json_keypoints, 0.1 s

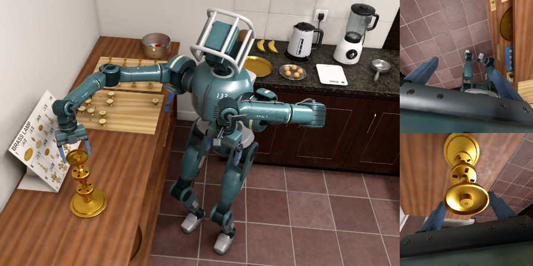R 626 -285 308, 16 27 -95, -87 50 0, 84. L 382 228 443, 0 0 -100, 0 -100 0, 110. Base. Camera 1208 657 1407, -62 -39 -68, -57 82 4
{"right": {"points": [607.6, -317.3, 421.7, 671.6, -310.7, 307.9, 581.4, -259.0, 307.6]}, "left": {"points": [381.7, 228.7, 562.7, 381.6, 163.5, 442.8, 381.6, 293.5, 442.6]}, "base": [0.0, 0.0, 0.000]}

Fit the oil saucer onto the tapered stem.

{"right": {"points": [607.3, -317.3, 411.6, 667.4, -308.3, 297.9, 585.5, -261.4, 297.5]}, "left": {"points": [381.7, 228.6, 562.6, 381.7, 163.5, 442.7, 381.7, 293.5, 442.5]}}
